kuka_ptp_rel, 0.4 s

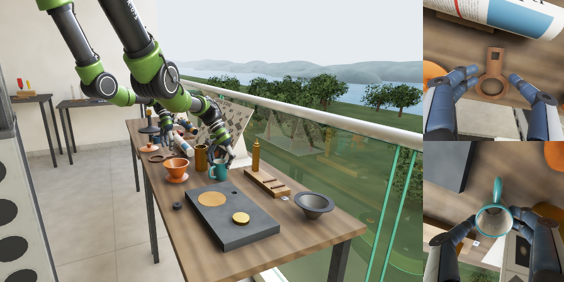R joints -31 28 46 -39 -85 -70, 558 -16 68, 0 0 -100, -32 95 0, 50, tips 0 -34 145, 12 34 146, -12 33 146. L joints 24 15 65 35 -100 61, 499 339 62, 0 0 -100, -9 -100 0, 53, tips 0 36 146, 12 -34 146, -12 -34 146. Torso joints 817. Base. Camera -18 -744 471, 56 77 -31, 80 -59 -1

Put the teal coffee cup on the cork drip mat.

R: PTP_REL {A1 0.17, A2 -6.92, A3 16.36, A4 -0.74, A5 -2.89, A6 -11.46}
R: GRIP(35.2)
R: SET_index({index_x 0.0, index_y -1.0, index_z -0.2})
R: SET_middle({middle_x 0.0, middle_y -1.0, middle_z -0.2})
L: PTP_REL {A1 -0.02, A2 -0.08, A3 0.16, A4 0.00, A5 -0.03, A6 0.04}
L: GRIP(53.7)
